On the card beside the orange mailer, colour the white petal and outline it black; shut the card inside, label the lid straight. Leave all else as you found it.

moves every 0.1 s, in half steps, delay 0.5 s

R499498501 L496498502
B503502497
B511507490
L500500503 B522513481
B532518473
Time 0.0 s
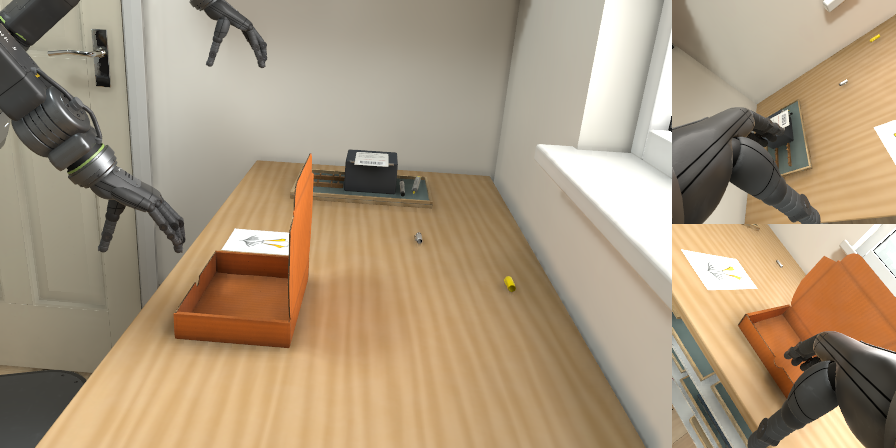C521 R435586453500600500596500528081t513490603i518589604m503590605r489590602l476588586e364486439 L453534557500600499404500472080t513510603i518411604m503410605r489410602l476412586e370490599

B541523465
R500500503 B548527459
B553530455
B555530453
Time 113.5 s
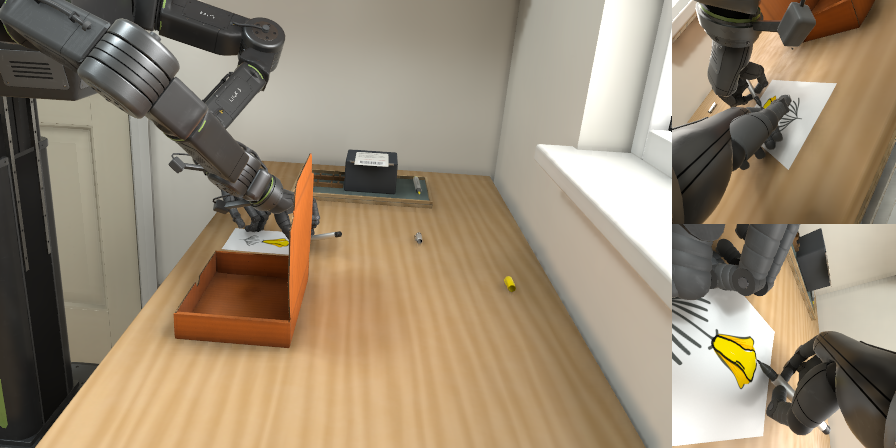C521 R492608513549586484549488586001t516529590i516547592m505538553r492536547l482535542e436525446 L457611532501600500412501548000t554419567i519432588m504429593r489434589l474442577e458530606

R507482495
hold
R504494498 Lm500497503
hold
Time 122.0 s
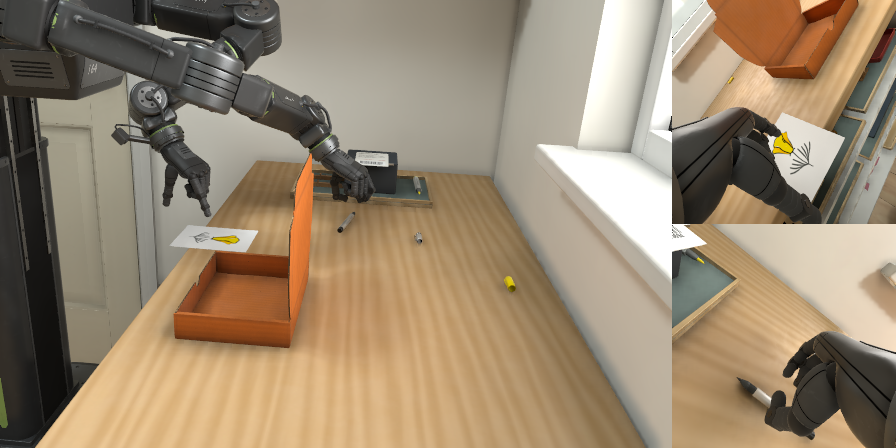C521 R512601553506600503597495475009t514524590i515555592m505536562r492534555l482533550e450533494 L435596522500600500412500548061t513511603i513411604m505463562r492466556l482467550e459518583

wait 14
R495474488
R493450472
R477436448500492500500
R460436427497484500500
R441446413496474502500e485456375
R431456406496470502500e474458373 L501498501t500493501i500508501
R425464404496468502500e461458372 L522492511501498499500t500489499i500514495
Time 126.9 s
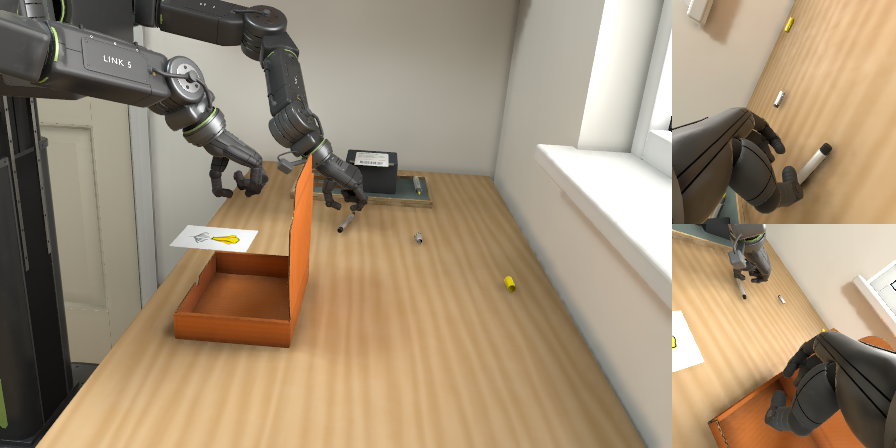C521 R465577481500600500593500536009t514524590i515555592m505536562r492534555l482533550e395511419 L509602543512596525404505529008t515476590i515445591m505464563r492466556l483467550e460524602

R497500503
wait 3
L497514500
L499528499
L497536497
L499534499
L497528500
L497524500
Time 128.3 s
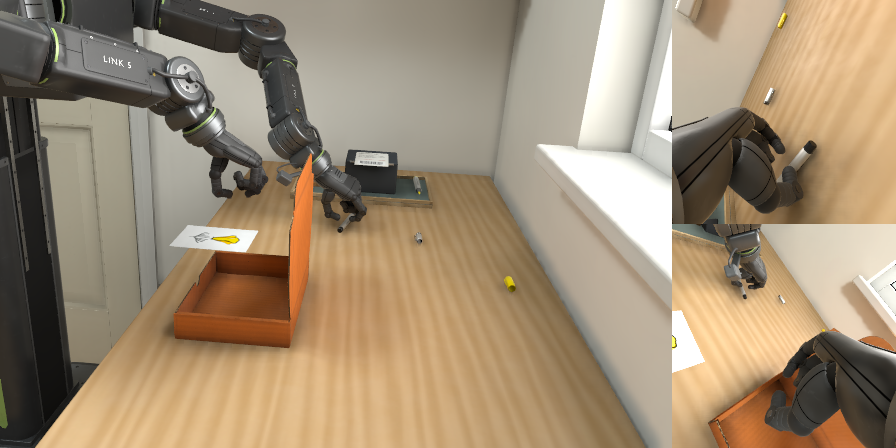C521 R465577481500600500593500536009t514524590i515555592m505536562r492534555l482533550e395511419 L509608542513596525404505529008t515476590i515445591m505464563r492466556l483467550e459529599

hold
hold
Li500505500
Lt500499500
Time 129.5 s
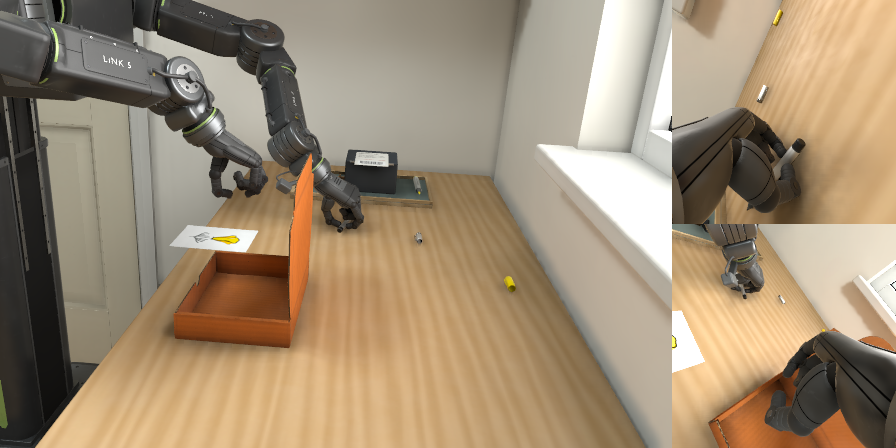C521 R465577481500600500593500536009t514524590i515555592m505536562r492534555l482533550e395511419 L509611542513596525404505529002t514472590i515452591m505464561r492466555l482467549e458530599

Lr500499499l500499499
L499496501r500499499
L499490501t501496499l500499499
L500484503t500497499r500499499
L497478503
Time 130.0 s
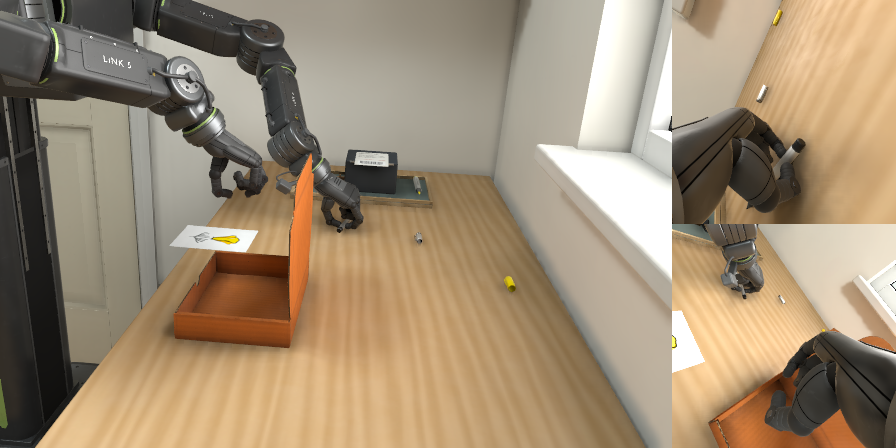C521 R465577481500600500593500536009t514524590i515555592m505536562r492534555l482533550e395511419 L509611542513596525404505529001t514472590i515453591m505464557r492466552l483467547e458530599

L497472503t500498499
L499466501r500500501l500500501e506474502
L499470501m500500501
L499480501
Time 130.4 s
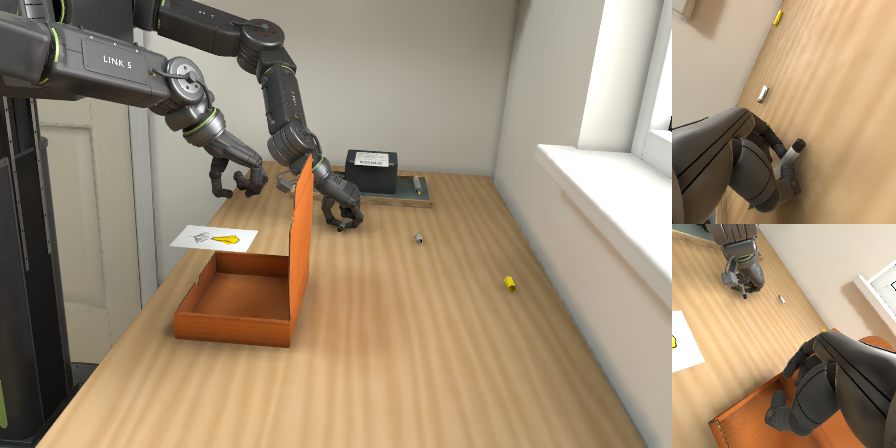C521 R465577481500600500593500536009t514524590i515555592m505536562r492534555l482533550e395511419 L509610542513596525404505529001t515472590i515452592m505464556r492465550l482466545e458529599

hold
hold
hold
L521494513501494501500
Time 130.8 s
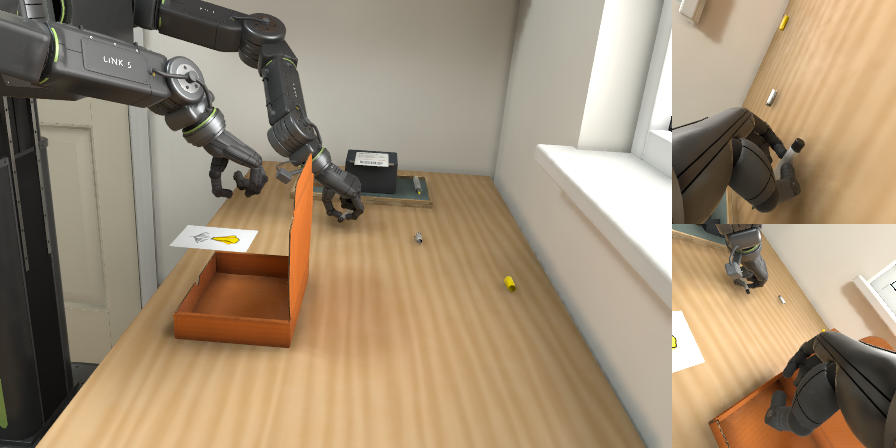C521 R465577481500600500593500536009t514524590i515555592m505536562r492534555l482533550e395511419 L509604542513596525404505529001t514472590i515452592m505464557r492465551l482466546e459525600

L547488523501488501500
L576482535504484501500
L592478544504480501500
L599476551504478501500t501498499
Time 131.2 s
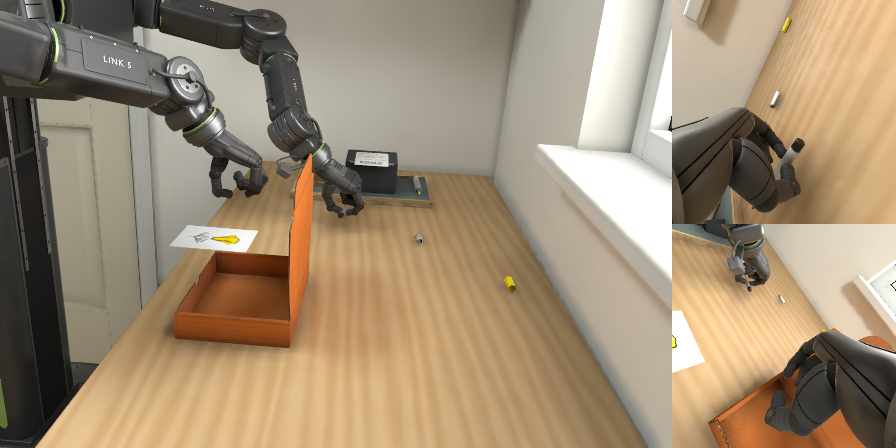C521 R465577481500600500593500536009t514524590i515555592m505536562r492534555l482533550e395511419 L509603542513596525404505529001t514472590i515452592m505464557r492465551l482466546e459525601

L600478559504478501500t501497499i501503498m500500499
L589482571503480500500r500500499l500500499
L578486587503484500500t501496498i501504497m500499498r499500498e496510480
L559494603504488498500l500500498e497506503
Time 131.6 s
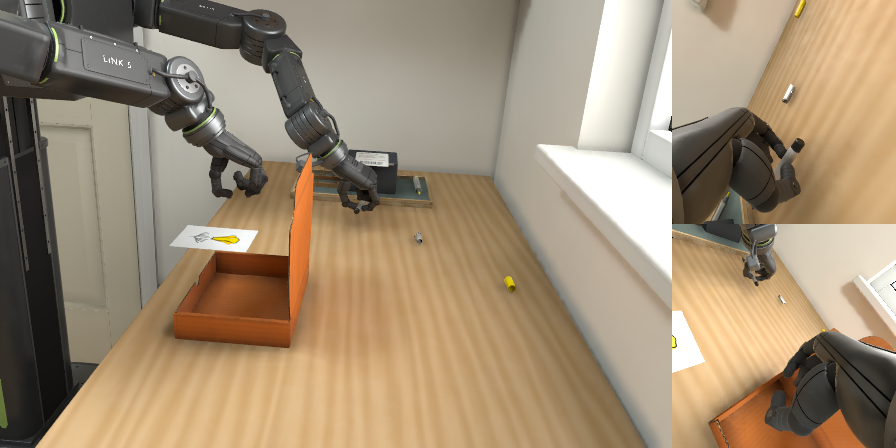C521 R465577481500600500593500536009t514524590i515555592m505536562r492534555l482533550e395511419 L521601547509596528402503520001t514472590i515452592m505464557r492465551l482466546e459525598

L544500611503490497500t500495498m500500498r500499498l500499498
L531506607501492499500i500505498m500500498r500499498
L520508595
L512510577
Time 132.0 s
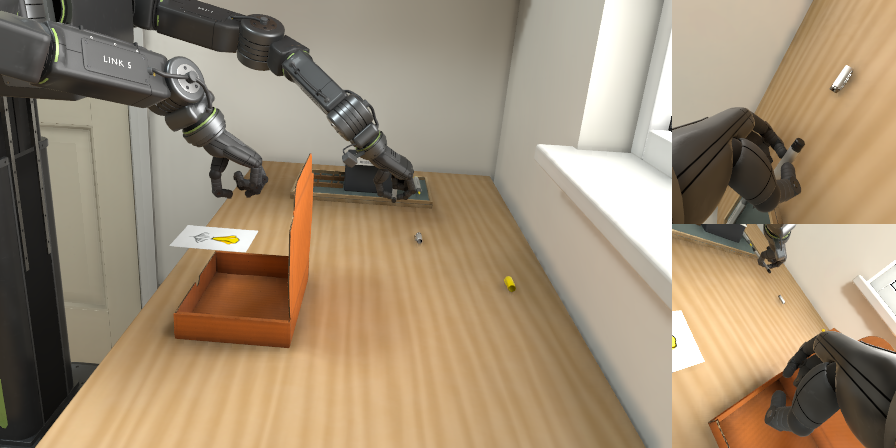C521 R465577481500600500593500536009t514524590i515555592m505536562r492534555l482533550e395511419 L537598559503595531400501507001t515472590i516453591m505463556r492465550l482466545e459527593

R499498501 L505512563i501504498
L502512552t501497499i501503499
L498510544m500500502r500500501l501501501
L498506530i500502499r500501502l501501502
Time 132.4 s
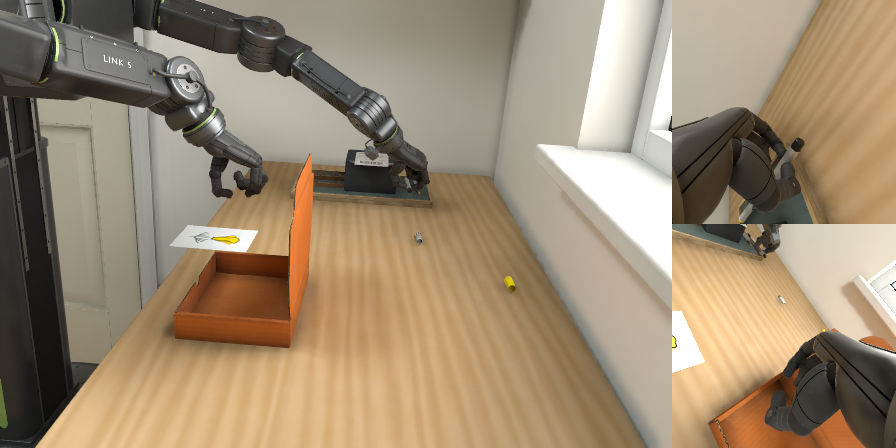C521 R465577481500600500593500536009t514524590i515555592m505536562r492534555l482533550e395511419 L544599578502595532400501502001t515472590i515453592m505463554r491464548l482465543e459528599

Lt500498499m500500503
hold
L497498503
hold
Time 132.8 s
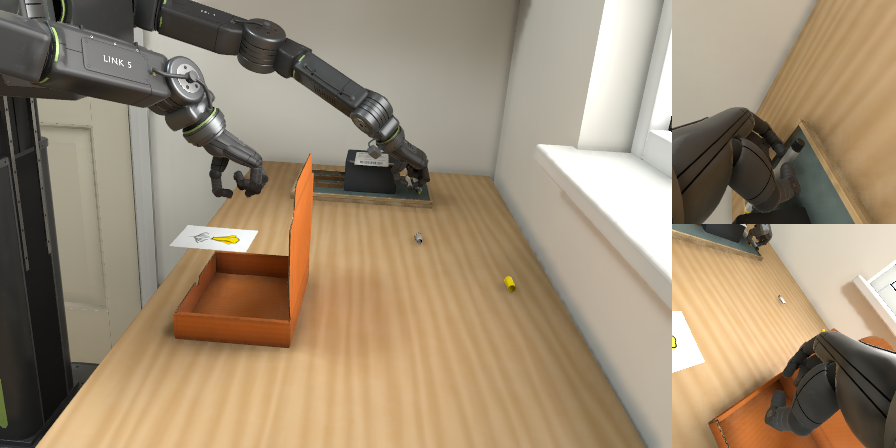C521 R465577481500600500593500536009t514524590i515555592m505536562r492534555l482533550e395511419 L546601588502595532400502502001t515472590i516453592m505463554r491464548l482465543e458530604

L496500502
L496508504
L493516507
L492522509
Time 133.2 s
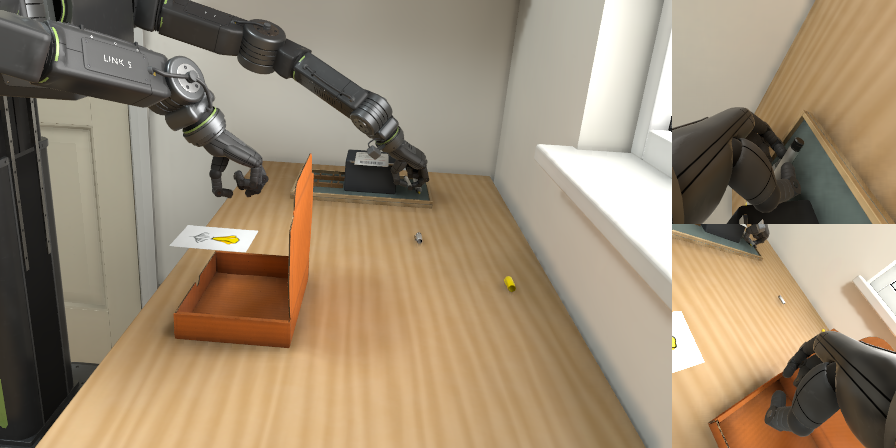C521 R465577481500600500593500536009t514524590i515555592m505536562r492534555l482533550e395511419 L546602590502595532400502502001t515472590i515452592m505463557r492465550l482466545e458530605

L493522507
L495518509
L495514506r500500501l500500501
L496510504t500499500i500501500l500500501
L496504502t500501500i500499500r500500499l500500499
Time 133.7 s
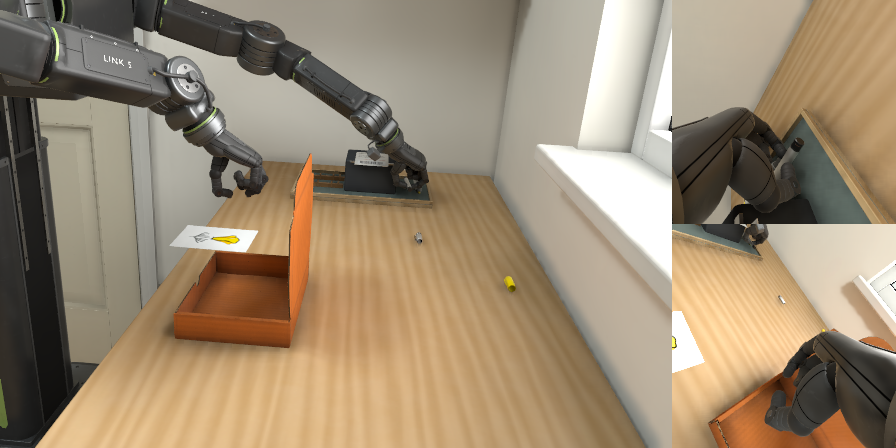C521 R465577481500600500593500536009t514524590i515555592m505536562r492534555l482533550e395511419 L545604591502595532400502502001t515472590i515452592m505463557r492465550l482466545e458531605

Lt500502500r500500499l500500499
Lt500502500i500498500
Lt500503500i500497500
Li499495500m500500501r500500501l500500501
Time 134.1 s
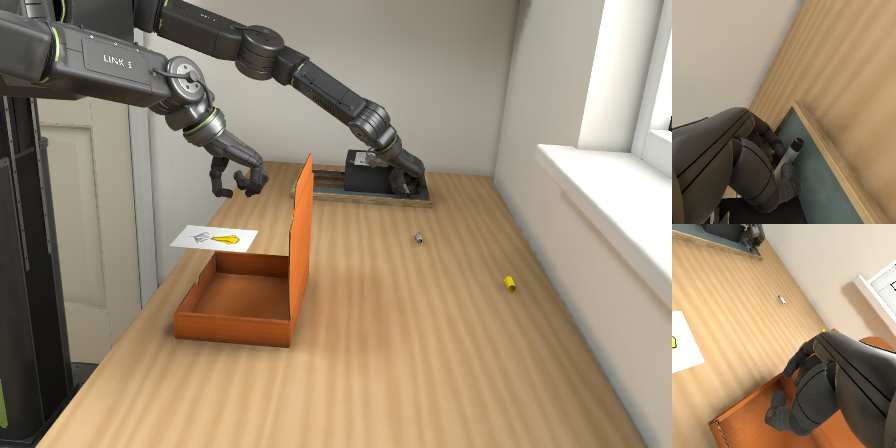C521 R465577481500600500593500536009t514524590i515555592m505536562r492534555l482533550e395511419 L545608592502595532400502502001t515472590i515452592m505463557r492465550l482466546e457534604

Lt500501500m500501503r500500502
Lt500499500i500498499m500501504l500500501
Lm500500504r500500502l500500501
L496496502l500500501
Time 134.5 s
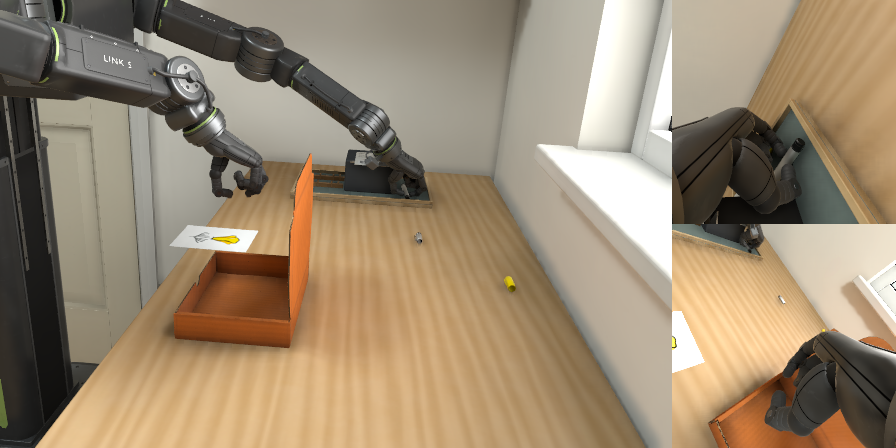C521 R465577481500600500593500536009t514524590i515555592m505536562r492534555l482533550e395511419 L545608592502595532400502502004t515474590i515450592m505463557r492465549l482466545e457534604

L497488500r500500502l500500501
L498476496m500500501l500500501
L501462490r500500502l500500501
L503450481l500500501e510468498
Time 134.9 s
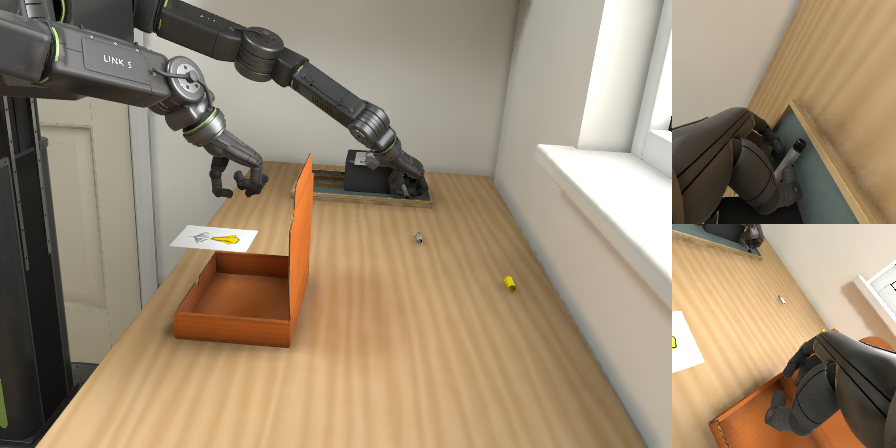C521 R465577481500600500593500536009t514524590i515555592m505536562r492534555l482533550e395511419 L545608592502595532400502502007t514475590i515446592m505464560r492465551l482466546e457534604

L502440464l500500501
L498436445r500501501l501501502
L496442441r500501501l501501502
L495452448
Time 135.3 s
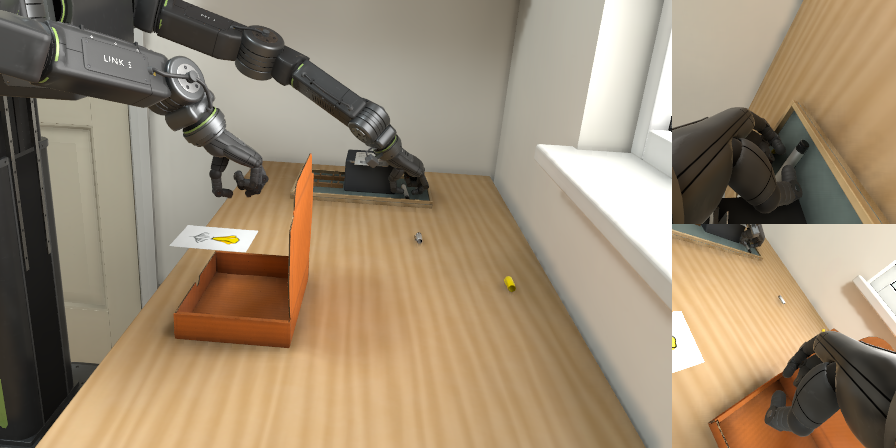C521 R465577481500600500593500536009t514524590i515555592m505536562r492534555l482533550e395511419 L545605591502595532400502502007t514474590i515446591m505463562r492465553l481466547e457532605

L498470469
hold
hold
hold
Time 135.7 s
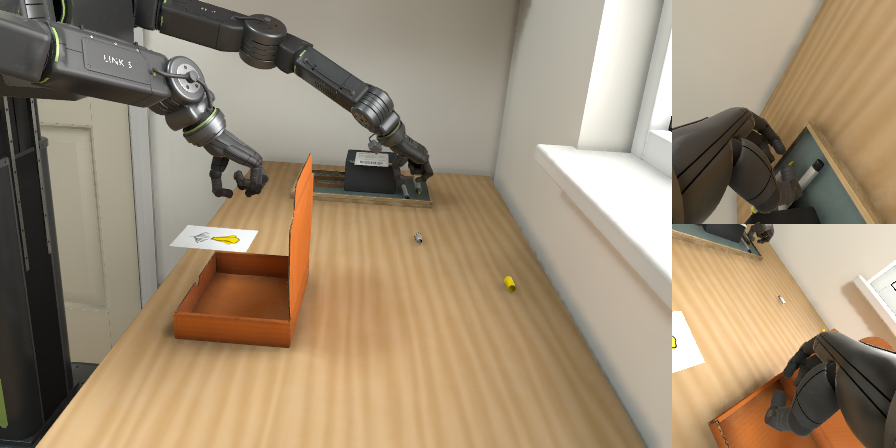C521 R465577481500600500593500536009t514524590i515555592m505536562r492534555l482533550e395511419 L546595584503595532400502502007t514474590i515446591m505463562r492466555l482467549e459525603

L496498502
hold
Rt500499501i500501502m500500501
Rt500494507i499507508m500501510
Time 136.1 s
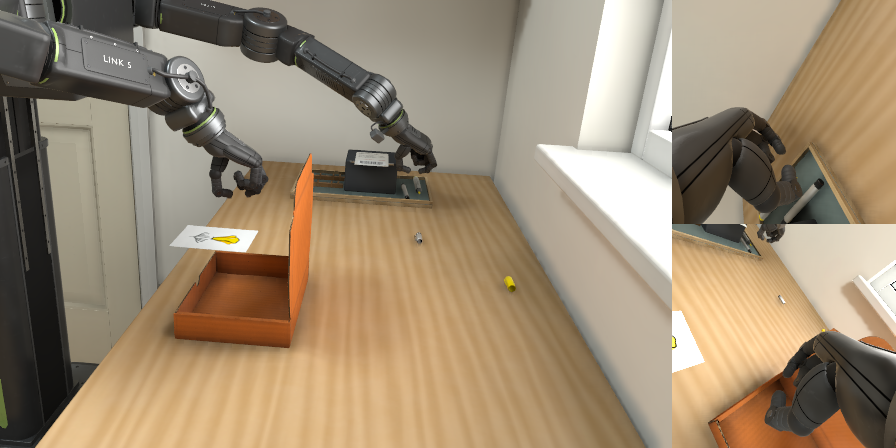C521 R465577481500600500593500536009t514524590i515555592m505536562r492534555l482533550e395511419 L546590578502595532400502502007t514474590i515446591m505463562r492466555l482467550e460523601

Rt500482513i500519513m499509527
Rt500473512i503527510m499534539
Rt500473506i505524504m500550532
Rt498483500i505512500m501539515
Rt498491499i503505499m501524502
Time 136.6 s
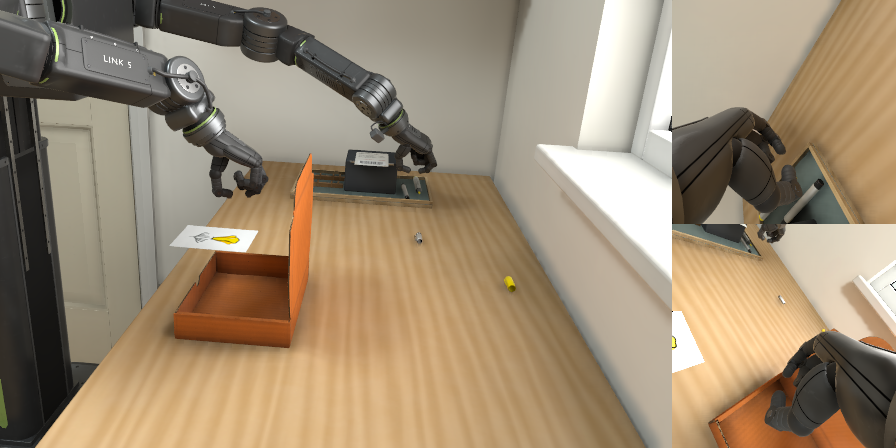C521 R465577481500600500593500536012t514523593i514558595m505536565r492534555l482533550e395511419 L546590578502595532400502502007t514474590i515446591m505463562r492466555l482467550e460523601

hold
hold
R493502505505504486500t500508501i501495501m501495500 L488490484
R489504506510506471500t500514501i500489501m501489500 L475478462
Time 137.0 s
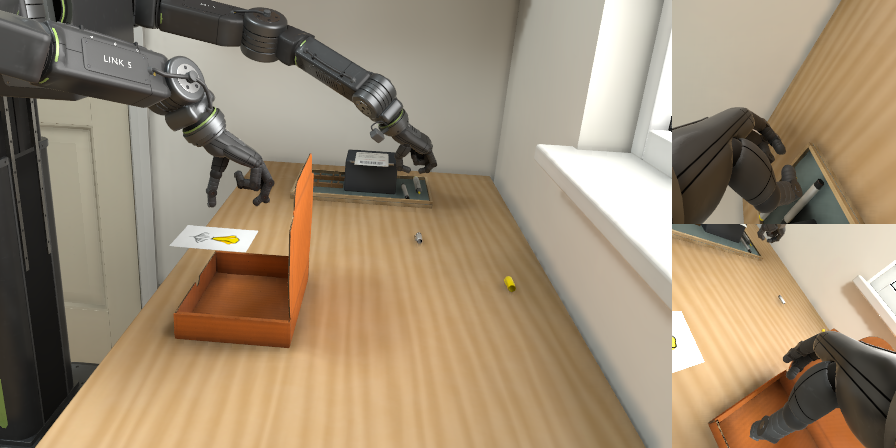C521 R465577481500600500593500536079t514493604i518587605m504580606r492534555l482533550e395511419 L546590578502595532400502502007t514474590i515446591m505463562r492466555l482467550e460523601

R483508507513510455500t500515501i500486501m500488500 L458466439
R479510508515512447500t500512500i500489500m500488500 L443462428498500496500e503466505
R478512513518512441500t500512500i500490500m500488500 L429462429495502493500e502458515
R478512515517512438500t500513500i500490500m500488500 L417464437493504493500
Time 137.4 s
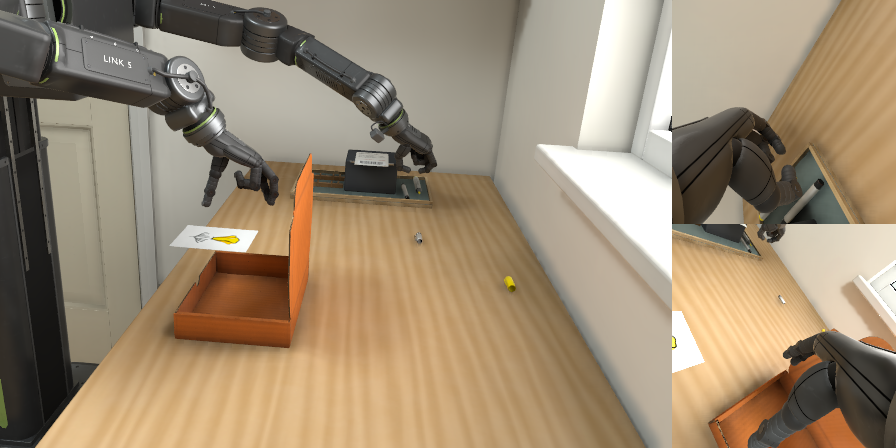C521 R465577481502600500593498536081t512491604i520587605m505588605r492534555l482533550e394512419 L545590577502595532400502502007t514474590i515446591m505463562r492466555l482467550e460523601

R478512518517512438500t500506500i500489500m500489500 L403470449490506491500
R478512518516512437500t500504500i500495500m500495500 L395474458487506488500
R480512517516512437500t500499500 L392478465485508484500e494478549
R483514517515512435500t500505499i500498499m500498499l500500499 L389478468485508484500e494468537
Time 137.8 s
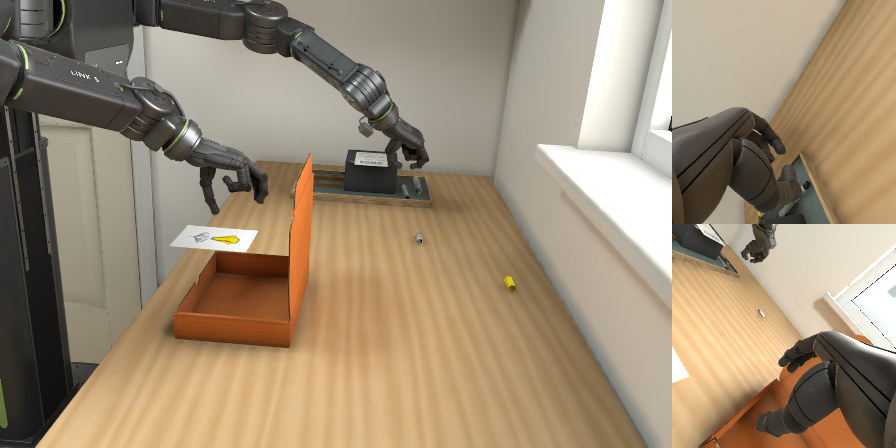C521 R464579482532594507590467527051t513508605i520572606m505572605r492534555l482533550e386516417 L537584565505595531400505502007t514474590i515446591m505463562r492466555l482467550e460517603

R484514515512510444500t500501500i500498500m500498500l500501500 L389480471484508485500e497452513
R487510512509508457500t500502500i500498500m500498500l500501500e533560524 L395482474485508487500e500448500
R491506508506506476500t501505499i500496499m500497499r500500499l500500499 L411486480488506489500e498454493
Rt500501500i500499500m500499500r499500500l500499500 L430488486491504492500e499464483
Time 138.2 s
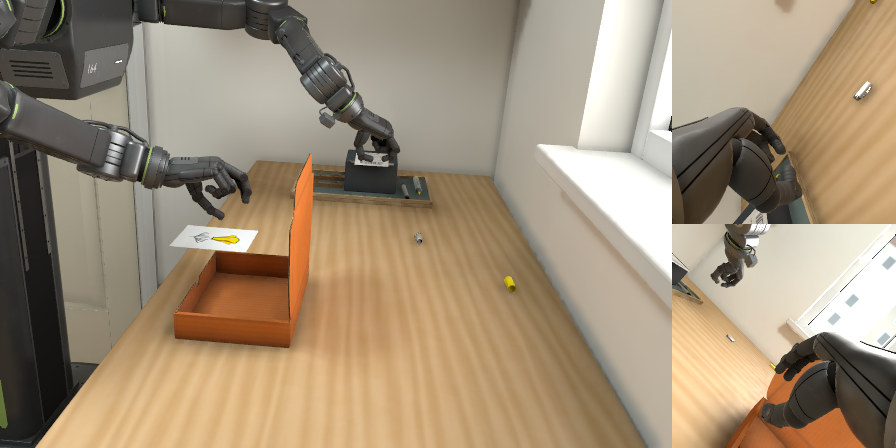C521 R461581485566574512572433516035t512516605i520563606m505563605r492534555l482533550e388523419 L519579556514596524401513506007t514474590i515446591m505463562r492466555l482467550e460511611

Ri500501500m500501500 L458492493496502496500e499476489
R500500503499500499500r500500501l500500501 L480498498e500488494
Rm500501500
Rt500499500
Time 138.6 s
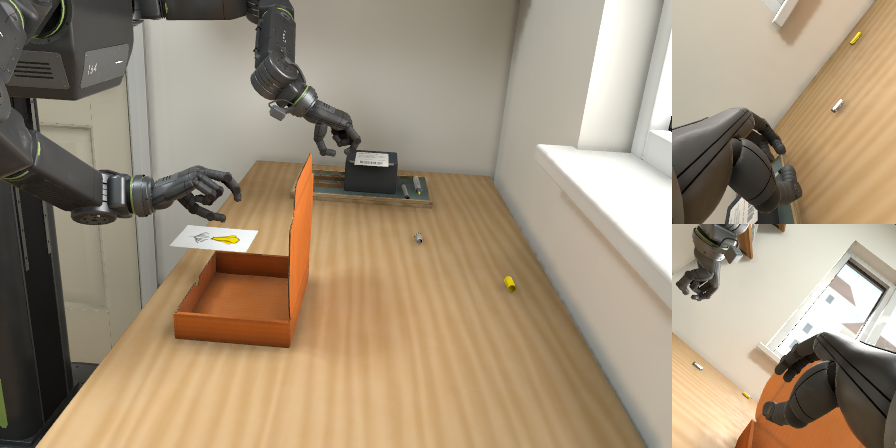C521 R459582487585552512551414507029t513519604i520560605m505560605r492534555l482533550e394533422 L501575550525596514403524509007t514474590i515446591m505463562r492466555l482467550e459503613

hold
B499500500
B492502505
B480504513
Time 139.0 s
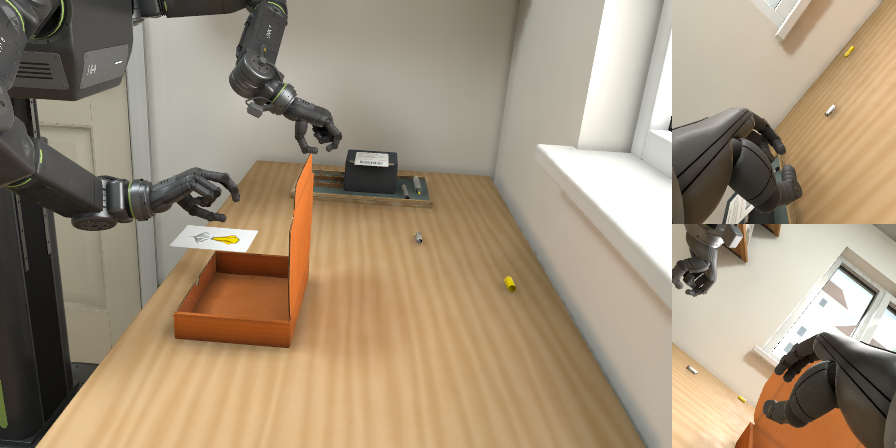C521 R460583487586550512550414507030t513519604i520561605m505561605r492534556l482533550e395534423 L496575549527596512404526510007t514474590i515446591m505463562r492466555l482467550e459500612

B466507522
B454509529
B446511534
R496496502 B443511537
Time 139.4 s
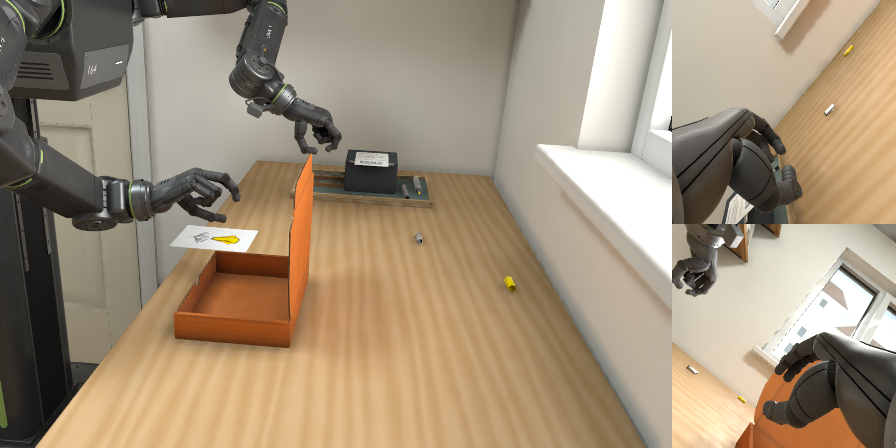C521 R459583487585551512550414507030t513518604i520561605m505561605r492534556l482533550e394534423 L495575550526596512404525509007t514474590i515446591m505463562r492466555l482467550e457500613

B444511536
B449510532
B458508527
B471506519
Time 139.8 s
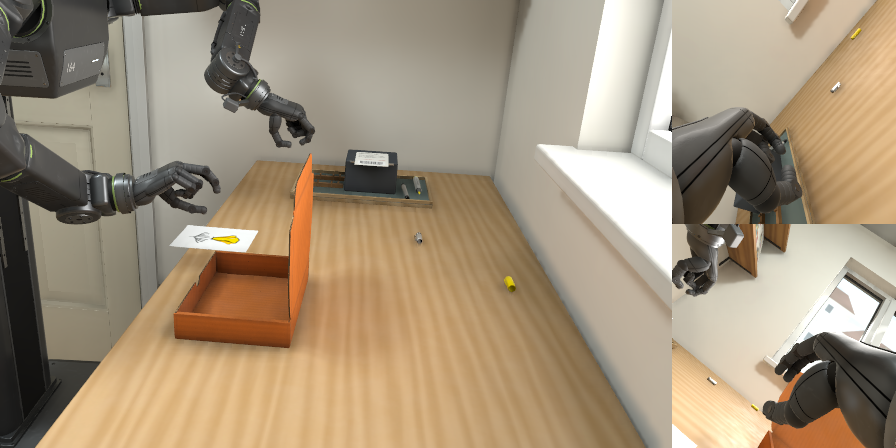C521 R444582501584550519549414512030t513518604i520561605m505561605r492534556l482533550e386534431 L475574566526596514403526501007t514474590i515446591m505463562r492466555l482467550e433500625

B485503510
hold
hold
hold
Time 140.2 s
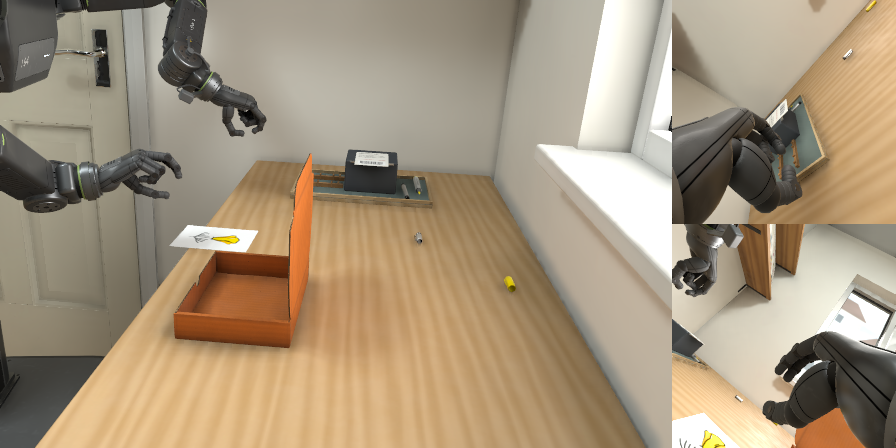C521 R426582514582550527547414516030t513518604i520561605m505561605r492534556l482533550e375534439 L451574582524596517404526491007t514474590i515446591m505463562r492466555l482467550e403500637

hold
hold
hold
hold
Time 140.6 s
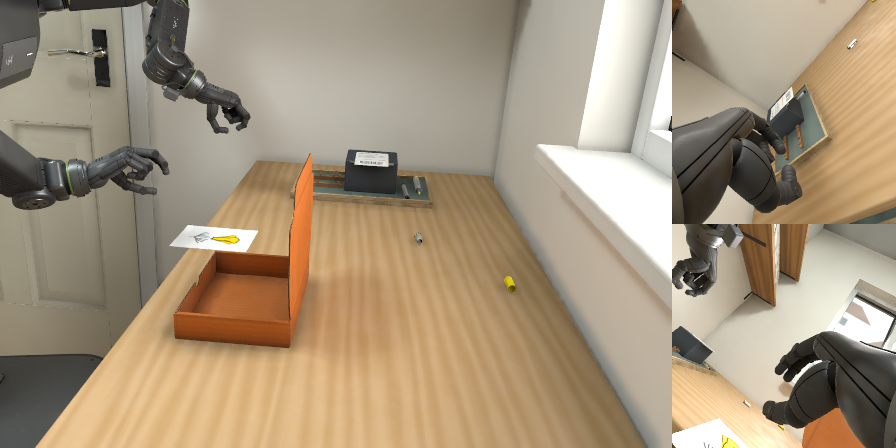C521 R424583516581551529548414517030t513518604i520561605m505561605r492534556l482533550e373534440 L447575585523596517404525490007t514474590i515446591m505463562r492466555l482467550e398500638

R499504501
R499524501e499518507
R499550501e497538513
R501576501500498500500e490556520
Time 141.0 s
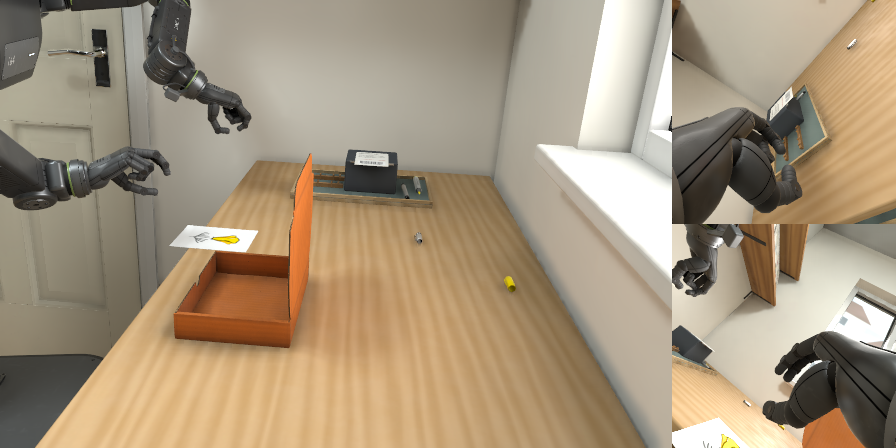C521 R424582516581550529547414517030t513518604i520561605m505561605r492534556l482533550e373534440 L447574585524596517404526490007t514474590i515446591m505463562r492466555l482467550e398500638

R501588501e484566524
R500586500e480564525
R497578500500500500500e477560525
R497566500e477550523
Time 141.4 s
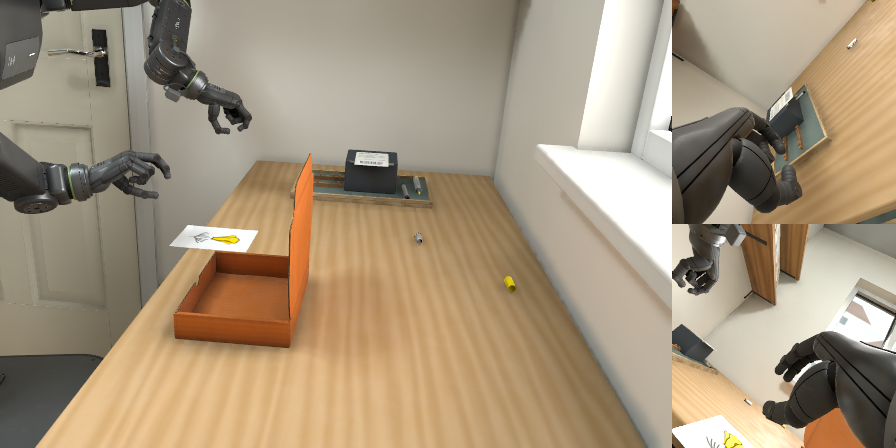C521 R424587516581550529547414517030t513518604i520561605m505561605r492534556l482533550e373537441 L447575585524596517404526490007t514474590i515446591m505463562r492466555l482467550e398500638

R496554502e480542520
R497532500e488526513
R499514501
R499502501
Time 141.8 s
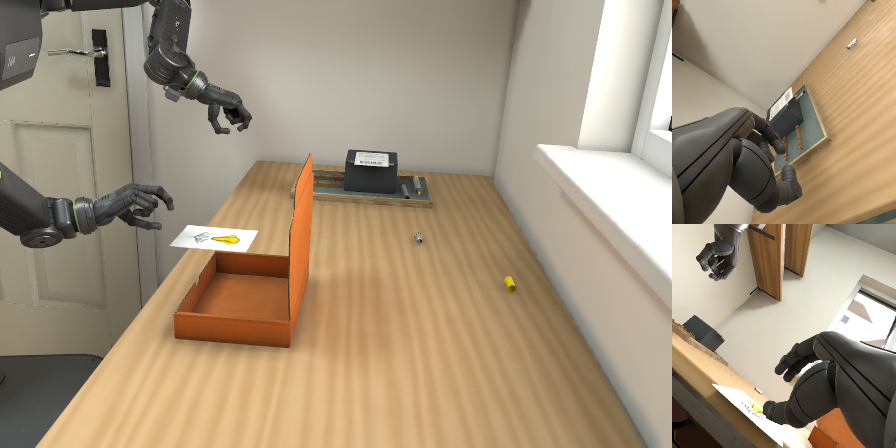C521 R425602516581550530547413517030t513518604i520561605m505561605r492534556l482533550e370549446 L447575585524596517404526490007t514474590i515446591m505463562r492466555l482467550e398500638

hold
hold
R512498508e497506503
R526498513t500502500i500498500m500498500e496510507
